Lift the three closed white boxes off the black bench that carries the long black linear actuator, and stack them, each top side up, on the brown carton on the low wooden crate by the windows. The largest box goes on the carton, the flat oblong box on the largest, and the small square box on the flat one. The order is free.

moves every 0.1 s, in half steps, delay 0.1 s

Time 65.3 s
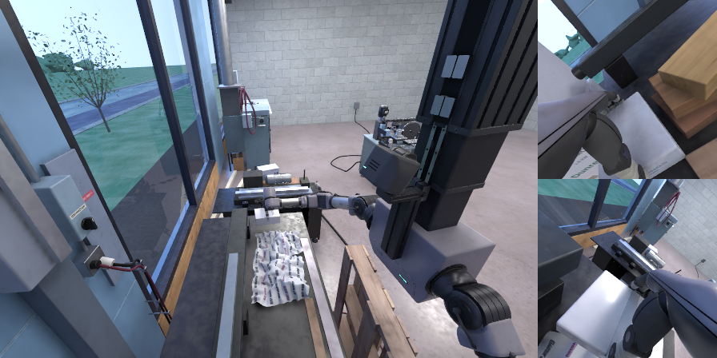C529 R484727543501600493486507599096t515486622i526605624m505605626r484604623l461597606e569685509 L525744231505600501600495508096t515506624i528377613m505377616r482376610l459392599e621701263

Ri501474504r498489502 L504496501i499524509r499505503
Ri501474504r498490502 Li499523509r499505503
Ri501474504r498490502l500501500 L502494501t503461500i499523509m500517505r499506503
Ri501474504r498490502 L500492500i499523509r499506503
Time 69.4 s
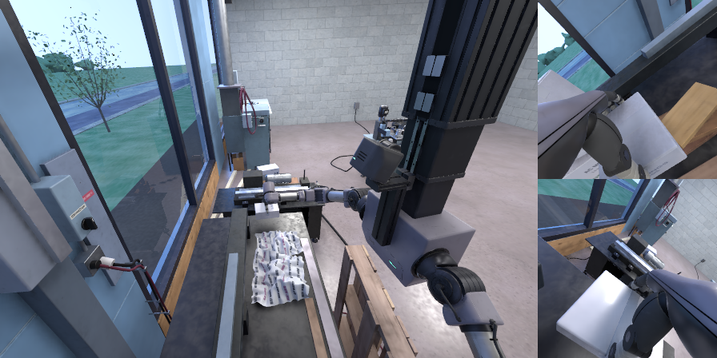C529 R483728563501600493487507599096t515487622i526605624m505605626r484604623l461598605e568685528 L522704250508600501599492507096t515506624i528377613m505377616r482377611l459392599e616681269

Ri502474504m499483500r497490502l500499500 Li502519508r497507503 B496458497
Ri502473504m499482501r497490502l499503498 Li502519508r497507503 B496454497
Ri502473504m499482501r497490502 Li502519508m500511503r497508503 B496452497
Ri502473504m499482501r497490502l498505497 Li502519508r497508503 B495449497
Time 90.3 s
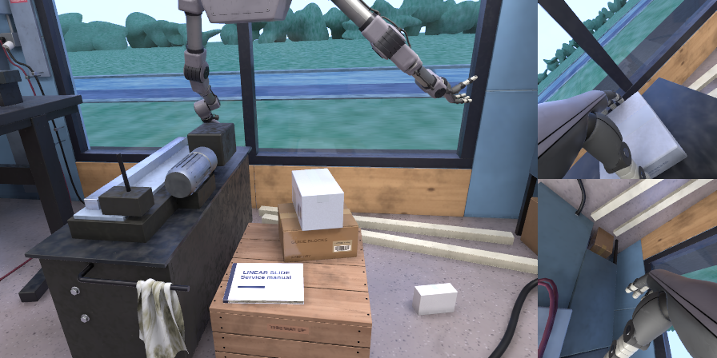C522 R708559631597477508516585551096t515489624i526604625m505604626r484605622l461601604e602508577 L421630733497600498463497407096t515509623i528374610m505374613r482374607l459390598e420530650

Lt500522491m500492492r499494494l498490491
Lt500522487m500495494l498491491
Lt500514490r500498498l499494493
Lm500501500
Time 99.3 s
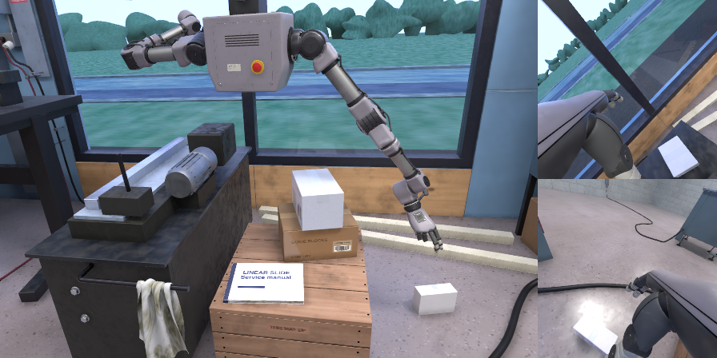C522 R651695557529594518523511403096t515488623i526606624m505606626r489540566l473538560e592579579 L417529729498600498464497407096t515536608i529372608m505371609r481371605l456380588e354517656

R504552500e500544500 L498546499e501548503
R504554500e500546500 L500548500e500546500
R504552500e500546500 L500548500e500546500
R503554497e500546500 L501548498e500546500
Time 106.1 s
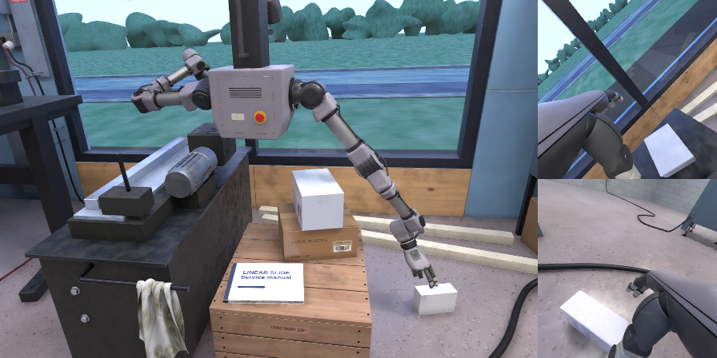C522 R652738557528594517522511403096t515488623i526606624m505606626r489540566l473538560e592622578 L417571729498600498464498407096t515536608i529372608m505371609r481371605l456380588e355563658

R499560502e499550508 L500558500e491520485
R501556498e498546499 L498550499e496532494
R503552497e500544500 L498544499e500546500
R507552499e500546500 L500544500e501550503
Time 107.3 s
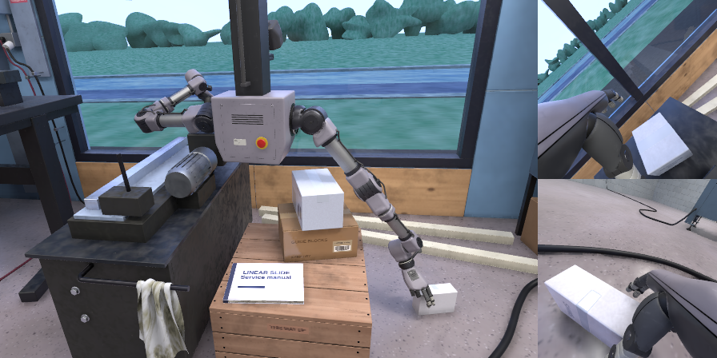C522 R652760557528594517522511403096t515488623i526606624m505606626r489540566l473538560e592643577 L416593729498600498464497407096t515536608i529372608m505371609r481371605l456380588e355584658

hold
hold
hold
hold
Rt500508502i499494502m500498500
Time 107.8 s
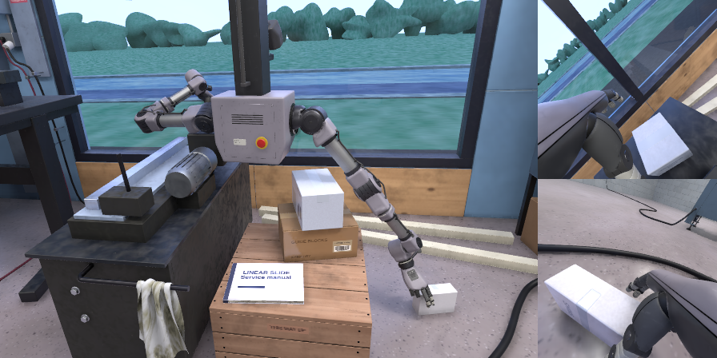C522 R652760557528594517522511403096t515488623i526606624m505606626r489540566l473538560e592643577 L416593729498600498464498407096t515536608i529372608m505371609r481371605l456380588e355584658

Rt500511502i499491502m500495500
Ri499493501
Rt500506500i500496499m500496499
Rt500504500i500498500m500496500
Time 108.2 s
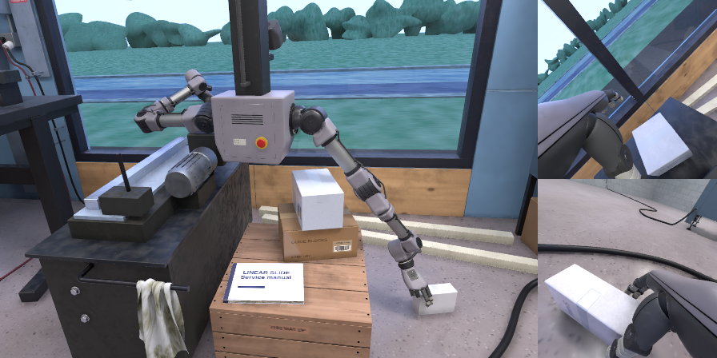C522 R652760557528594517522511403085t515499625i525596626m505601625r489540566l473538560e592643577 L416593729498600498464498407096t515536608i529372608m505371609r481371605l456380588e355584658

Rt500504500i500496500m500495500
Rt500505500i500495500m500495500
Rt500505500m500495500
Rt500504500i500496500m500495500
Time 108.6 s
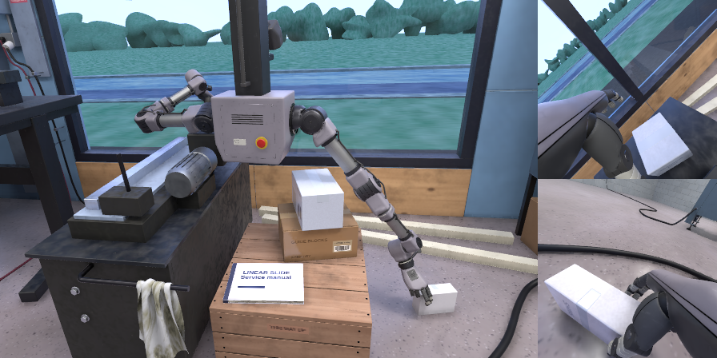C522 R652760557528594517522511403074t515505625i525591625m505595625r489540566l473538560e592643577 L416593729498600498464498407096t515536608i529372608m505371609r481371605l456380588e355584658

Rt500504500i500495500m500495500
Rt499504500m500495500
Rt499504500i500496500m500495500
Rt500499500i500495500m500495500
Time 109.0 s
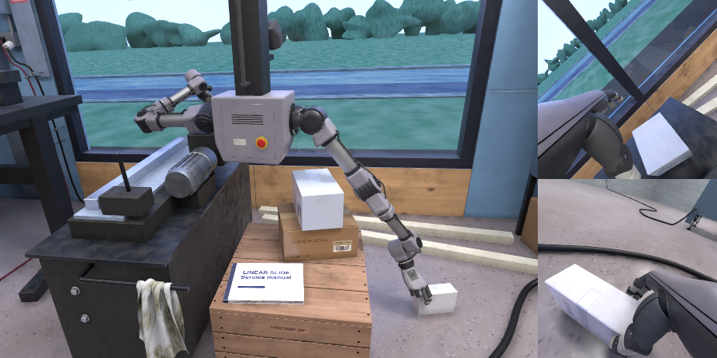C522 R652760557529594517522511403064t515508625i524586625m505588625r489540566l473538560e592643577 L416593729498600498464498407096t515536608i529372608m505371609r481371605l456380588e355584658

Rm500495500
Ri500495500m500495500
Ri500501500m500495500
Rm500495500
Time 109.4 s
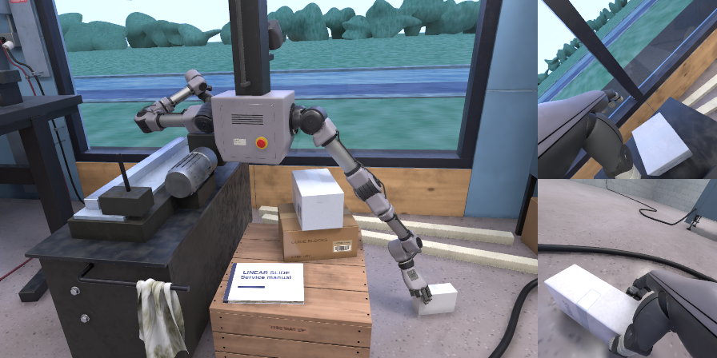C522 R652760557528594517522511403061t515506625i524582626m505582625r489540566l473538560e592643577 L416593729498600498464497407096t515536608i529372608m505371609r481371605l456380588e355584658

Rm500495500
Rt500501500i500499500m500499500
Rt500513500i499493500m500494499r500501498l500500499
Rt501524498i499488499m500489497r500500497l500500497
Rt502530495i499486498m500486496r500500497
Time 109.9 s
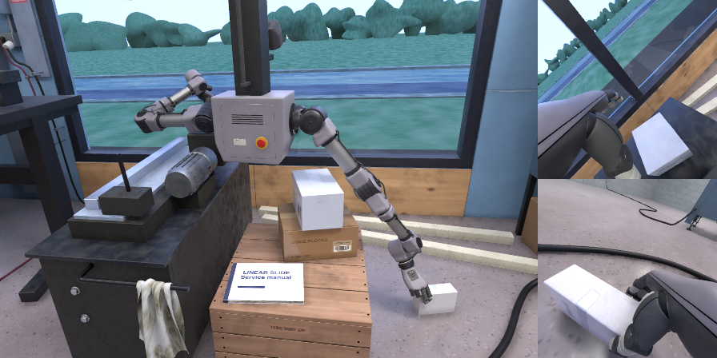C522 R652760557529594517522511403057t515509625i524582626m505580626r489540565l473538559e592643577 L416593729498600498464497407096t515536608i529372608m505371609r481371605l456380588e355584658

Rm500486496r500500497l500500497
Rt502529495i499484498m500483496r500500497l500500498
Rr500500497l500500498
Rr500500497l500500498
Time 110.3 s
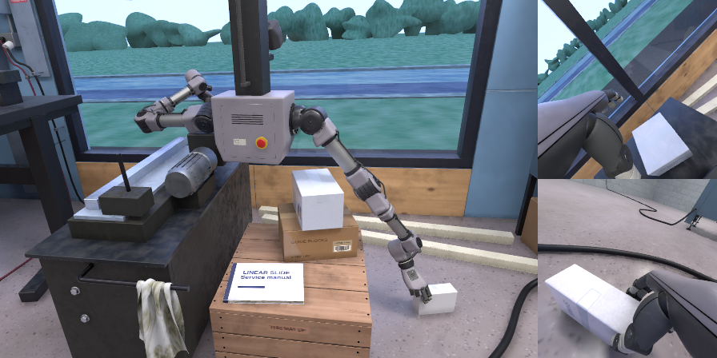C522 R652760557529594517522511403055t515510625i524581625m505579625r489540561l473538555e592643577 L416593729498600498464498407096t515536608i529372608m505371609r481371605l456380588e355584658

hold
Ri499485498r500501497l500501498
R499500497
R498498495501498503500 Le504510506
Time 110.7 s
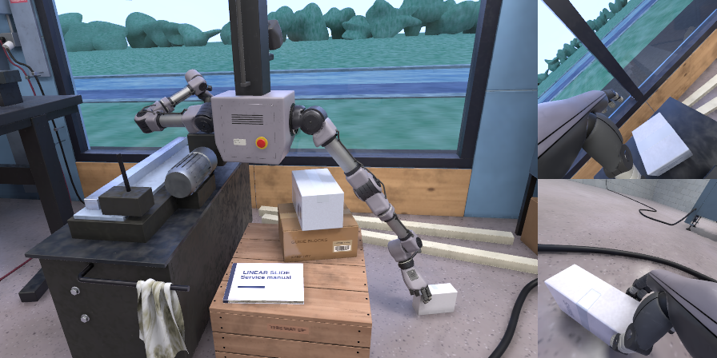C522 R652760557529594517522511403055t515510625i524581625m505579625r488541557l473538553e592643577 L416593729498600498464498407096t515536608i529372608m505371609r481371605l456380588e355583658

R497498492500496504500r500501499l500501498 Le506514507
R497498488499496506500 Le507512508
R497496488499496506500
R494496489499494506500
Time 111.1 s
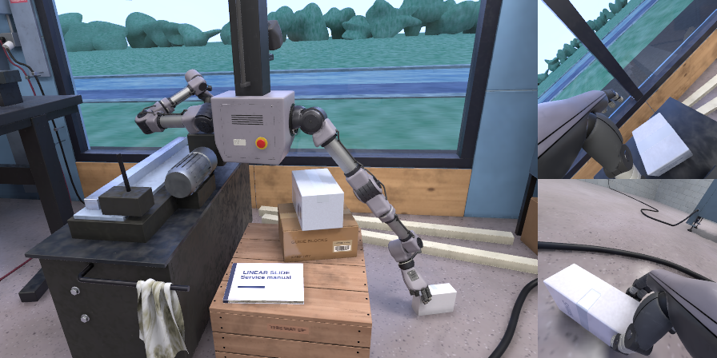C522 R651760556525595517524511404055t514510625i524580625m505579626r488542556l472539551e591642572 L416593729498600498464498407096t515536608i529372608m505371609r481371605l456380588e355584658

R490498489499490506500
R488498488500488509500
R485496489500488509500
R483496488499486508500
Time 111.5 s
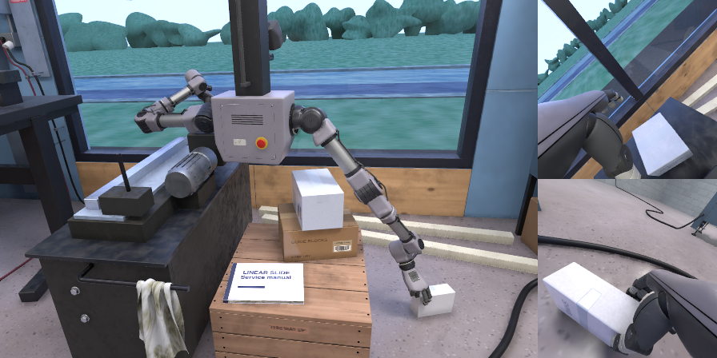C522 R649759553519597518530512405055t514510625i524580625m505579626r488542556l472539551e590641565 L416593729498600498464498407096t515536608i529372608m505371609r481371605l456380588e355584658

R483498490498486510500
R480498491499484513500
R477498492500484511500
R478500490498484510500
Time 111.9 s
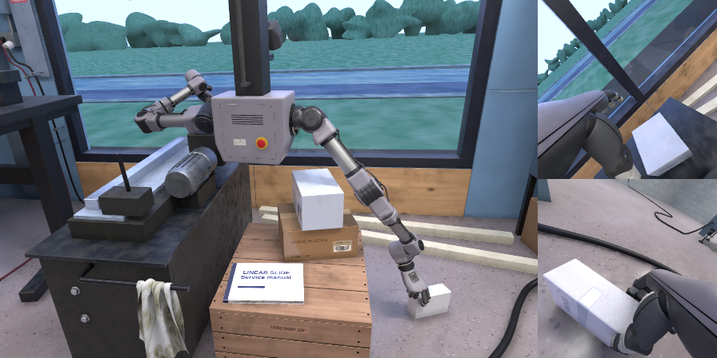C522 R644759551510598518539513409055t515510625i524581625m505579626r488542556l472539551e589639559 L416593729498600498464498407096t515536608i529372608m505371609r481371605l456380588e355584658

R475500491497486512500
R475498493497486512500
R475498491498484510500
R478500490498486510500
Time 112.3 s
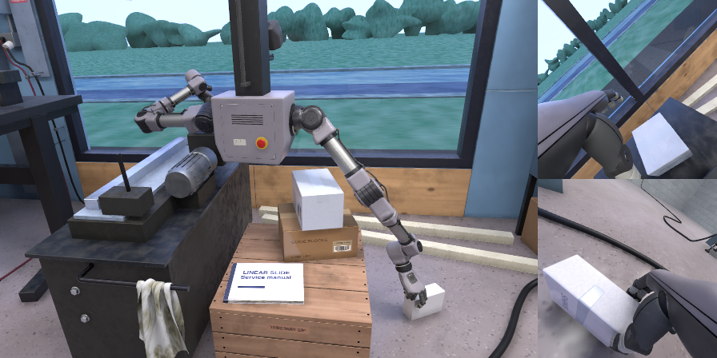C522 R639759549501599516548513413055t515510625i524581625m505578626r488542556l472539551e588638554 L416593729498600498464498407096t515536608i529372608m505371609r481371605l456380588e355584658

R479502493498488510500
R481502494498490510500
R485502495499490508500
R485500495497490507500
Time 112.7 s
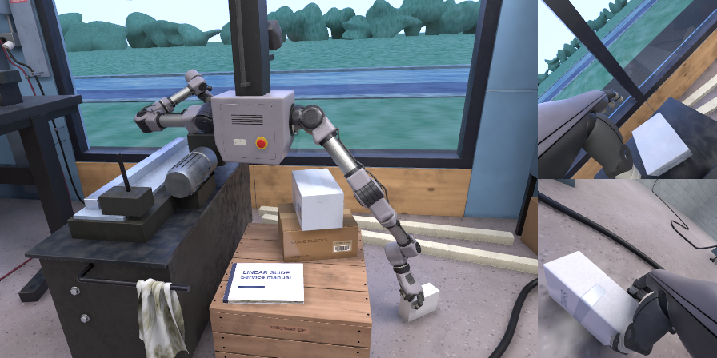C522 R635760547494599514554515417055t515510625i524580625m505578626r488542556l472539551e587637552 L416593729498600498464498407096t515536608i529372608m505371609r481371605l456380588e355584658

R485500495498494505500
R486502496498496504500
R492502499500496504500
R494502499
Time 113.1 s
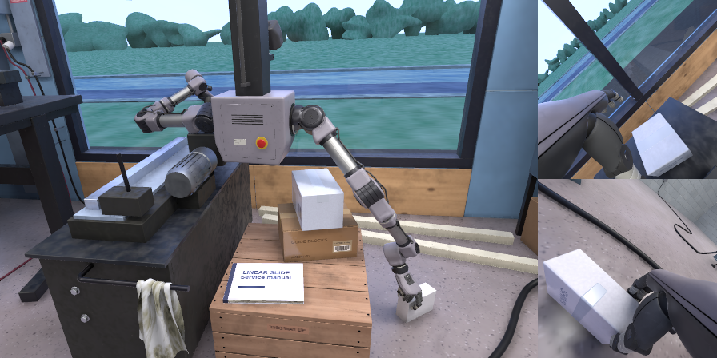C522 R633760547491599512558514420055t516510625i524580625m505578626r488542556l472539551e586637551 L417593729498600498464498407096t515536608i529372608m505371609r481371605l456380588e355584658

R495500498
hold
hold
hold
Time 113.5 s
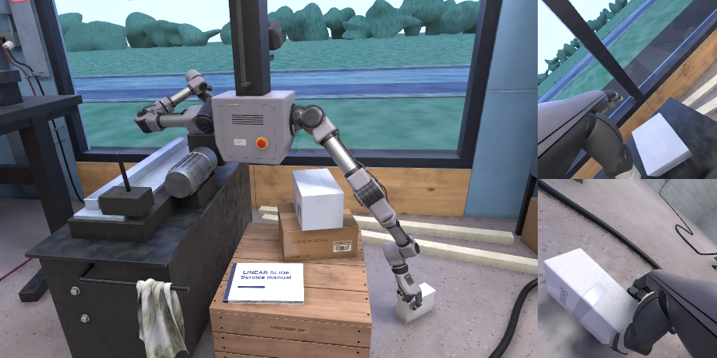C522 R632760546490599512558515420055t516510625i524580625m505578626r488542556l472539551e586637550 L417593729498600498464498407096t515536608i529372608m505371609r481371605l456380588e355584658

R497502501500500500500t501520497i499490499m500490497r500501500l500501500
Rt500505500i500498500m500498500r500501500l500501500
R496502500t500499500i500501500m500501500r500499500l500499500
R498502499499500502500r500499500l500499500
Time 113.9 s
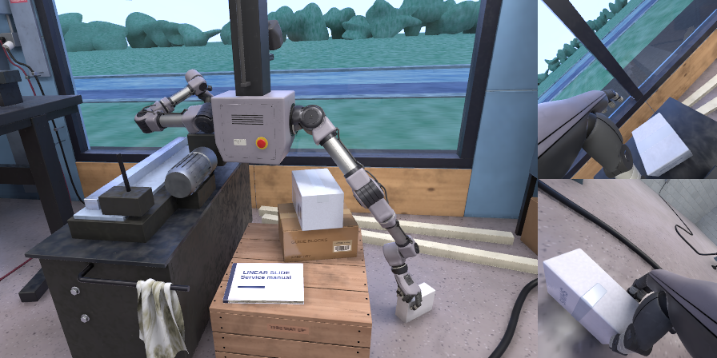C522 R632760547491599511558515420057t516508625i524581625m505579626r488543556l472540551e586637550 L417593729498600498464498407096t515536608i529372608m505371609r481371605l456380588e355584658

Ri500501500m500501500
Rt500501500i500501500m500501500
Rt500498500i500504500m500504500
Rt499495500i501507500m500510500r500499504l500499503
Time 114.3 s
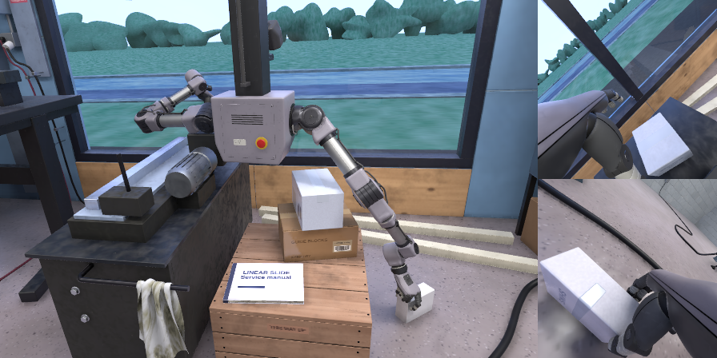C522 R632760547490599511558515420060t516506625i524582625m505580626r488542556l472539551e586637551 L416593729498600498464498407096t515536608i529372608m505371609r481371605l456380588e355584658

Rt499492500i501509500m500512500r500499505l500499504
Rt499491499i501510500m500512499r500500506l500499506
Rt499491499i501510500m500511499r500499506l500499505
Rt500494500i501508500l500500504
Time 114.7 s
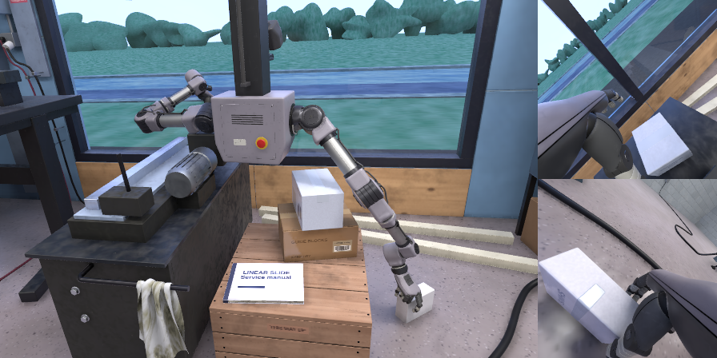C522 R632760546490599511558515420082t515497624i525594626m505594625r489541562l473538556e586637551 L416593729498600498464498407096t515536608i529372608m505371609r481371605l456380588e355584658

Rt500497500
Ri500501500r500500501l500500501
R502496501t500501500
R508488506r500500501
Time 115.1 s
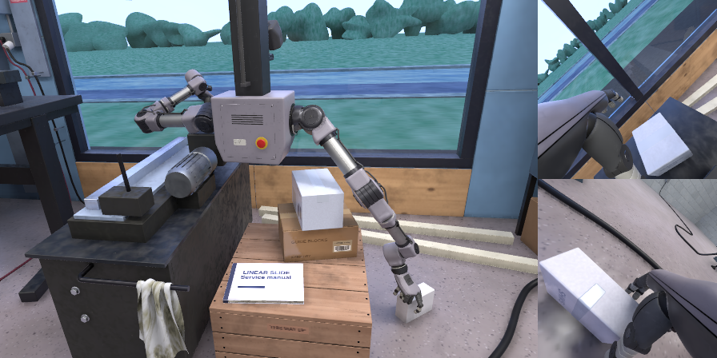C522 R632760546490599511558515420092t515493624i525600625m505600625r489540565l473538559e586637551 L416593729498600498464498407096t515536608i529372608m505371609r481371605l456380588e355584658

R518476513t500499500i500501500m500502500
R534462522499504497500
R545456527495508496500i500501500
R548464530490514493500t500497499i500503499m500504500
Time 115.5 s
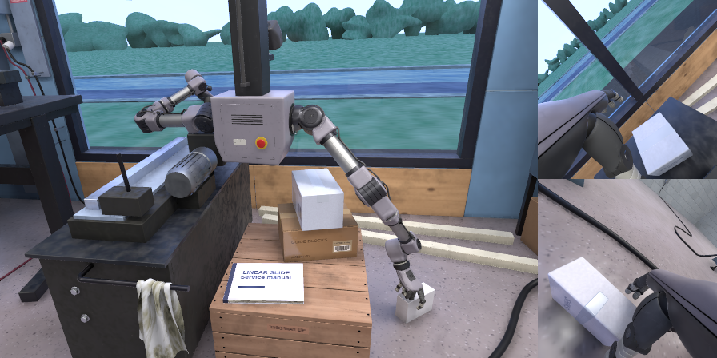C522 R637754550492599510557513419094t515492624i525601625m505601625r489540566l473538559e591632549 L416593729498600498464498407096t515536608i529372608m505371609r481371605l456380588e355584658

R538480528488518492500t500499500i500502500m500502500
R523490521492516494500t500496499i500504499m500504500
R510496511494510495500
R505498502
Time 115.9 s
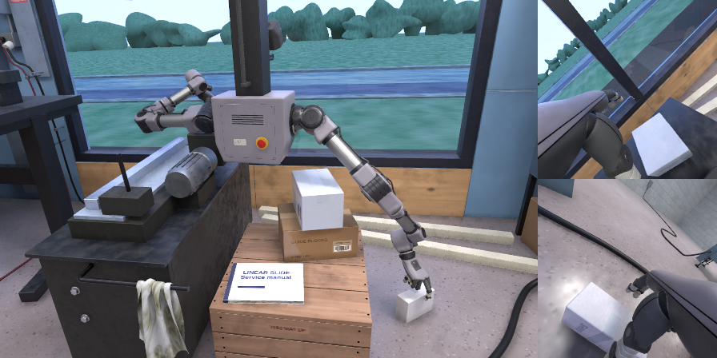C522 R644750555497600504548505412096t515489623i526605625m505605625r489540566l473538559e593633554 L416593729498600498464498407096t515536608i529372608m505371609r481371605l456380588e355584658

hold
hold
hold
hold
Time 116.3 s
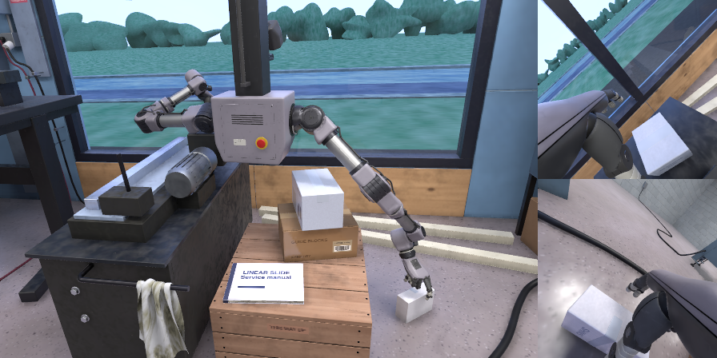C522 R645750554498600503547504412096t515488623i526606624m505606625r489540566l473538559e593634555 L416593729498600498464498407096t515536608i529372608m505371609r481371605l456380588e355584658

Rr500500502
Rr500500518l501498509
Rr500515543l500504532
Rr497546552l494532547
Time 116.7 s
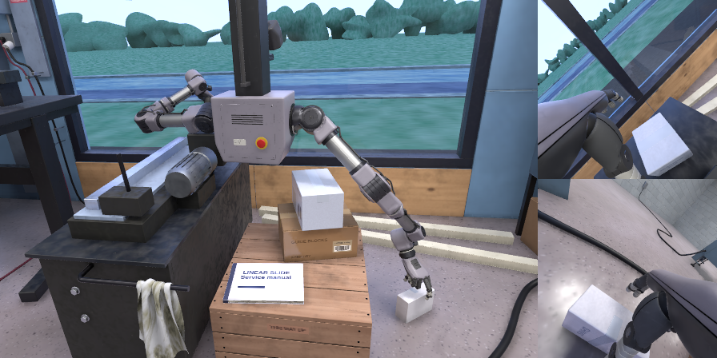C522 R645750555498600503547504412096t515487623i526606624m505606625r489538579l474535566e593634555 L416593729498600498464498407096t515536608i529372608m505371609r481371605l456380588e355584658

Rr495559534l488559534
Rr496545511l488556510
Rr498521499l493533495
Rr499511498l497513495
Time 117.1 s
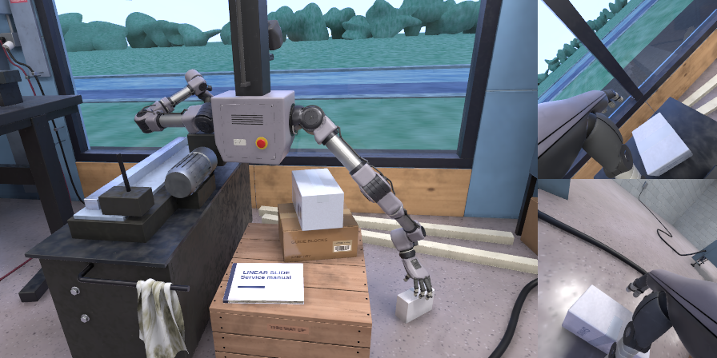C522 R645750555498600503547504412096t515487623i526606624m505606625r485598623l462594607e593634555 L416593729498600498464498407096t515536608i529372608m505371609r481371605l456380588e355584658

Rt500501500i500499500m500499500l499504498
R500506500
R500514500t500502501i500497501m500497500r500498500l500499501
R500520500t500502501l500498501
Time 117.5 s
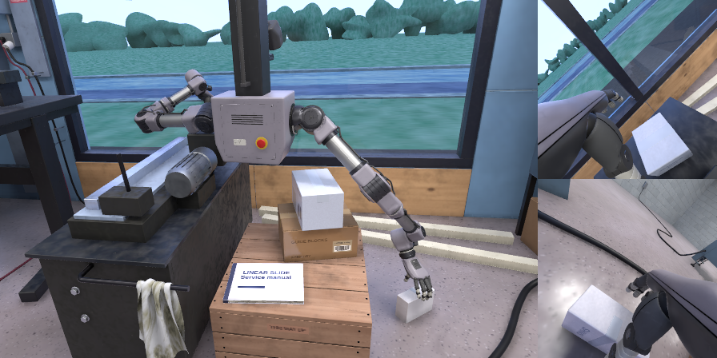C522 R645750554498600503547504412096t515489623i526605624m505605625r484605622l460602603e593635556 L416593729498600498464498407096t515536608i529372608m505371609r481371605l456380588e355584658

R498524499t500504501i500496501m500497500l500499501
R498526499t500505501m500499500r500497500l500498501
R501528498500498500500t500511502i500496501m500498500r500495500l501498501
R501526498t500502500i500499500m500497500r500498500l500499500
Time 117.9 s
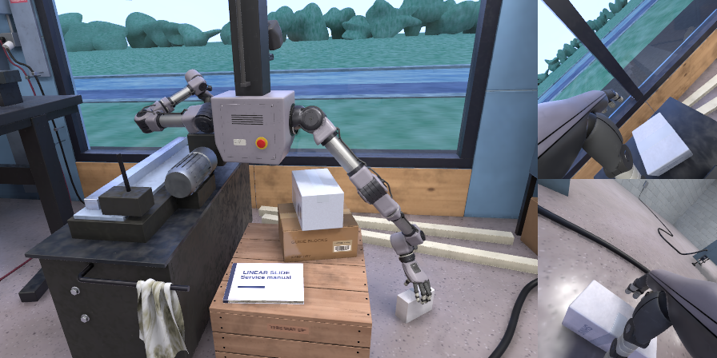C522 R645756554498600503547504412094t515493624i525600626m505603625r484601622l461599605e592639563 L416593729498600498464498407096t515536608i529372608m505371609r481371605l456380588e355584658

R500524500t500501500i500498500m500499500r500497500l500498501
R498520499t500507502i500495501m500497501l500498501
R498514499t500498500i500500499l499503499
Rt500498500i500501500m500499500r500499500l500501499
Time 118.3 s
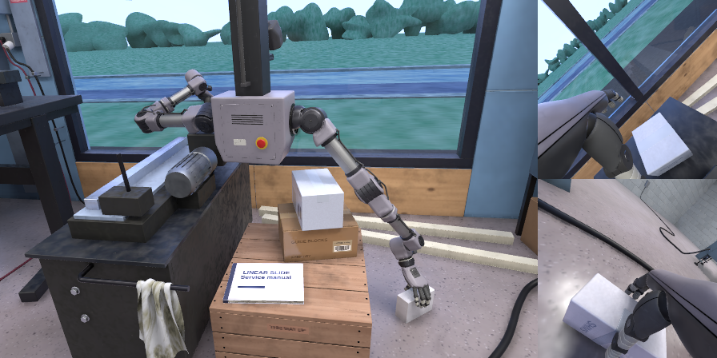C522 R645760554498600503548504412084t515499626i525596626m505600625r485598622l461597606e592642572 L416593729498600498464498407096t515536608i529372608m505371609r481371605l456380588e355584658

Rt500510501i500495501m500496500l500498501
Rt501527502i499485502m500492500
Rt500495498i500501499m500499500r500498500l500498501
R500500500t500485497i500504498m500499500r500495500l501496502
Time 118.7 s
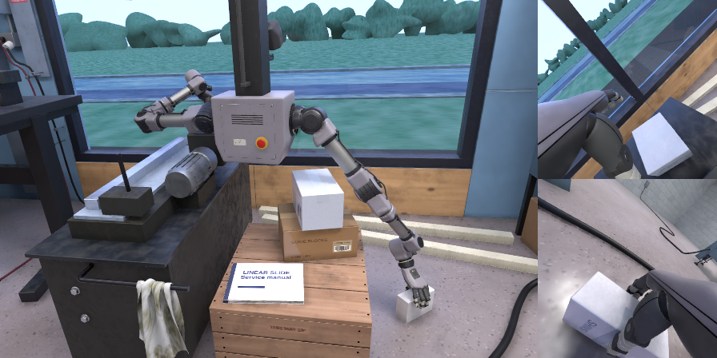C522 R645761554498600503548504412064t515512627i524588627m505593626r485597622l462595607e592643573 L416593729498600498464498407096t515536608i529372608m505371609r481371605l456380588e355584658

Ri500504498m500497499r500495500
Ri500498500r500495500l501496501
Ri500495500m500495500r500495500l501497501
Ri500495500m500495500r500495500l501496501
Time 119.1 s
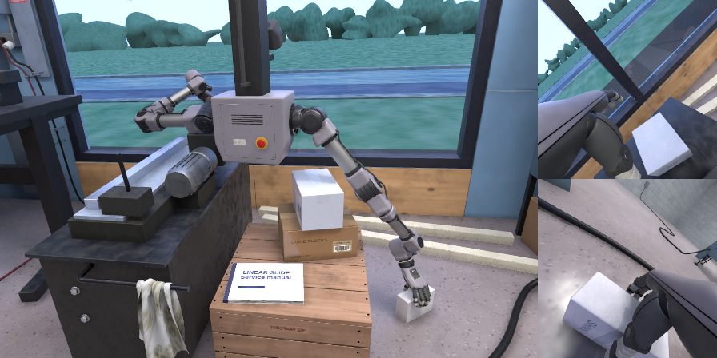C522 R645761554498600503548504412083t515493624i525592626m505591625r485591622l463590609e592643573 L416593729498600498464498407096t515536608i529372608m505371609r481371605l456380588e355584658

Rm500495501r500495500l501493501
Ri500496500m500495500r500495500
Ri500495500m500495500r500495500l501496500
Ri500495500m500495500r500495500l501497500
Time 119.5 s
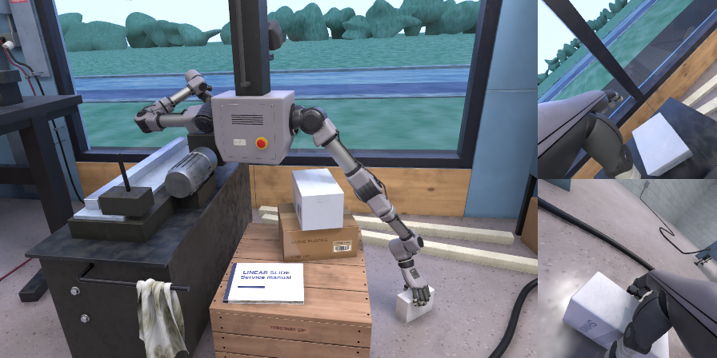C522 R645761554498600503548504412078t515493624i524586625m505585625r486584621l464583610e592643573 L416593729498600498464498407096t515536608i529372608m505371609r481371605l456380588e355584658

Ri500495500m500495500r500495500l501496500
Ri500495500m500495500r500495500
Ri500495500m500499500r500495500l501497500
Ri500495500m500501500r500501500l501496500
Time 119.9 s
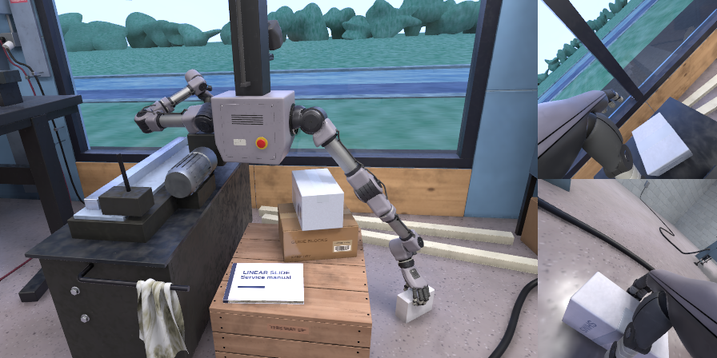C522 R645761554498600503548504412072t515493624i523580625m505579625r486579622l465579610e592643573 L416593729498600498464498407096t515536608i529372608m505371609r481371605l456380588e355584658

Ri500495500r500502500
Rt500510502m500497500r500499500l500501500
Rt501527502i499489498m500492498r500497500l499500500
Rt502543498i498481495m500488497r500495499l500499500
